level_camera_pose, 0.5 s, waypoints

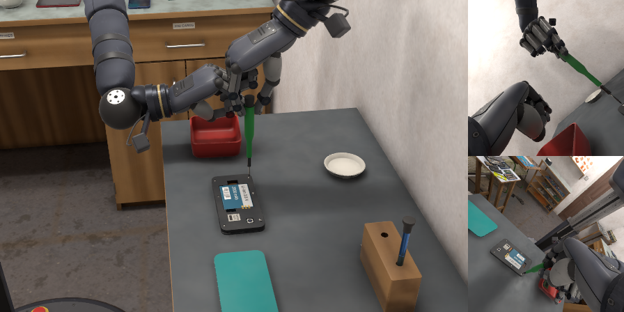R 24 465 832, -4 100 5, -97 -2 -25, 1, tips 16 37 124, 16 62 125, 7 45 63, -10 43 56, -22 42 51. L 20 528 946, 85 49 20, -51 86 5, 0, tips 21 -44 81, 17 -48 124, 6 -44 74, -10 -40 66, -23 -38 60. Base. Camera 1489, 0 56 83, 100 1 0
R506616458496600505403498475001t500500500i500500500m500500500r500500500l500500500 L505632487585549520449586505000t500500500i500500500m500500500r500500500l500500500 B500500500

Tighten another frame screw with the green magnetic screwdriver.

R506616458497600506403499475000t501518493i503482493r500499500l501499501 Lt501499500i500500501m500500501
